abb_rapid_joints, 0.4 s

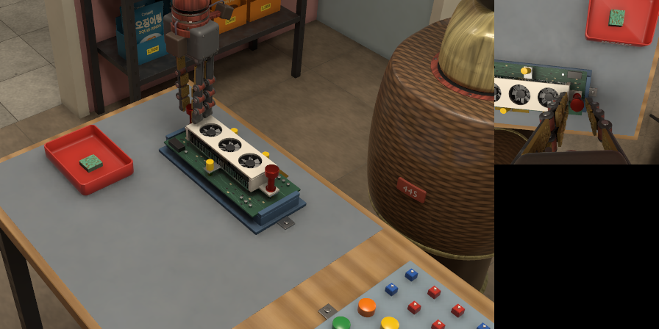R joints 45 14 37 94 0 34 -48, 406 -369 104, 0 0 -100, 5 -100 0, 33. Torso joints 265. Camera 1139 458 885, -56 -52 -64, -70 71 3
MoveAbsJ [44.5,14.3,36.8,94.5,0.1,34.3,-47.6], vmax, fine, tool0;
g_MoveTo 32.7;
Set_torso [264.6];

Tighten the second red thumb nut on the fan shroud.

MoveAbsJ [44.7,14.1,36.9,94.5,0.4,34.0,-106.2], vmax, fine, tool0;
g_MoveTo 12.7;
